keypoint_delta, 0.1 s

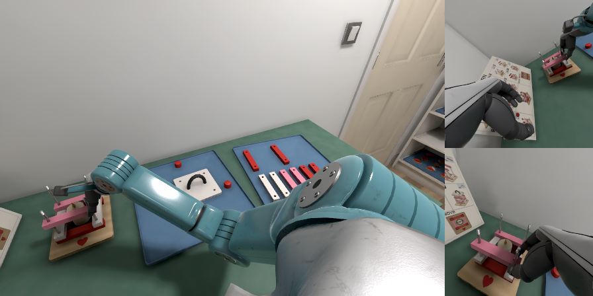R -348 465 356, -39 89 -22, -45 2 89, 10, tips 15 29 124, 16 62 125, 6 45 62. L -385 334 65, 0 100 0, 77 0 -64, 50, tips 15 -14 124, 21 -79 125, 4 -79 125. Base. Head -59 37. Camera 559, 0 60 80, 100 0 0

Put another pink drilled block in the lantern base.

R500517500496500509504500492t501506499i500496499m500500501 L500500500496500503503500498t500500500i500500500m500500500 B500500500 E501500
